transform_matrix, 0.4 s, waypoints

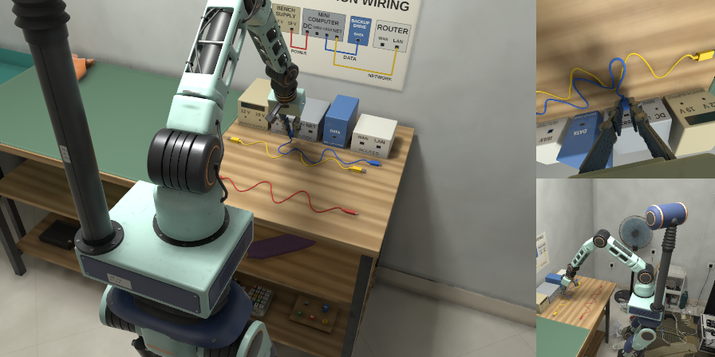R 665 1 67, 41 0 -91, -3 100 -2, 15. Base. Camera -594 -387 917, 74 27 -62, 36 -93 2
matrix: -0.910 -0.029 0.413 0.665 -0.034 0.999 -0.004 0.001 -0.413 -0.018 -0.910 0.067; gripper: 0.015
base: 0.000 0.000 0.000

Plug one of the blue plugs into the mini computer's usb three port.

matrix: -0.910 -0.008 0.414 0.674 -0.015 1.000 -0.013 0.001 -0.414 -0.018 -0.910 0.058; gripper: 0.000
